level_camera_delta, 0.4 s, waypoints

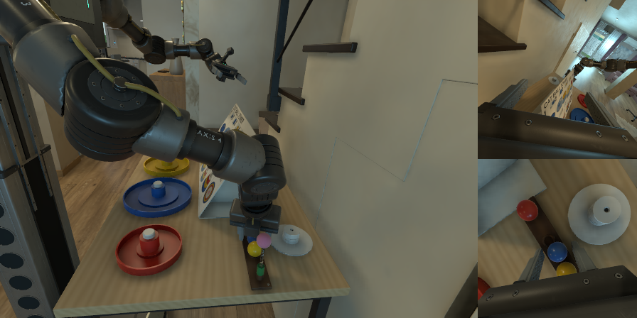R 66 429 493, 8 94 33, 98 0 -22, 54. L -20 97 1058, 44 23 -87, -84 -24 -49, 110. Camera 459, 3 40 92, 100 -6 0

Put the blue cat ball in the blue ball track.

R500501500500500500454 L500500500
